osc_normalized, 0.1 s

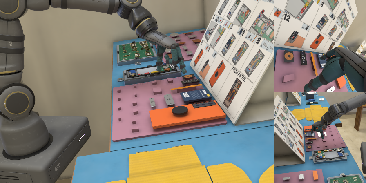R 490 153 64, 6 -4 -100, 89 -45 8, 53, tips 13 -6 105, 13 83 106, 6 36 62. Base. Camera 667 -633 352, -32 86 -39, 95 28 -14

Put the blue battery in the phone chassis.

[0.040, -0.043, 0.001, 0.005, 0.009, 0.105, -0.33, 0.000, 0.000, 0.000, 0.000, 0.000, 0.000, 0.000, 0.000, 0.000, 0.000, 0.000, 0.000]
